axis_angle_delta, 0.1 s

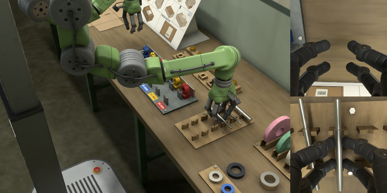R 501 -376 36, 0 0 -100, -100 0 0, 6, tips 18 -11 146, 18 12 147, -18 11 147, -18 -10 147. L 474 249 99, 0 -1 -100, -1 100 -1, 24, tips 18 20 147, 18 -20 147, -18 -20 147, -18 20 146. Base. Camera -182 -1154 1001, 34 68 -65, 88 -48 -4

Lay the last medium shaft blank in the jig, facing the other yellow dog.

right position: -0.1 0.1 0.7; rotation: 0.02 0.11 -0.99 0.2; gripper: 0.0; thumb: 0.0 1.0 -0.5; index: 0.0 -1.5 -0.7; middle: 0.0 -1.6 -0.7; ring: 0.0 1.7 -0.7
left position: 0.0 0.0 0.0; gripper: 2.4; thumb: 0.0 0.0 0.0; index: 0.0 0.0 0.0; middle: 0.0 -0.1 0.0
base: 0.0 0.0 0.0
